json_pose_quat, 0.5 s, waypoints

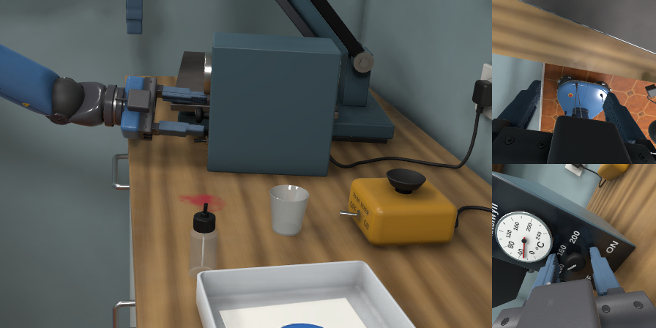R 704 -108 81, 99 -15 -5, -13 -60 -79, 47. L 606 200 173, 0 0 -100, 0 -100 0, 94. Camera 572 -1173 430, 19 91 -37, 98 -18 6
{"right": {"position": [0.704, -0.108, 0.081], "rotation": [0.257, -0.625, 0.366, -0.640], "gripper": 0.047}, "left": {"position": [0.606, 0.200, 0.173], "rotation": [0.000, 1.000, 0.000, 0.000], "gripper": 0.094}}

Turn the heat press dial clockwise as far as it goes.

{"right": {"rotation": [0.256, -0.625, 0.366, -0.640], "gripper": 0.000}}
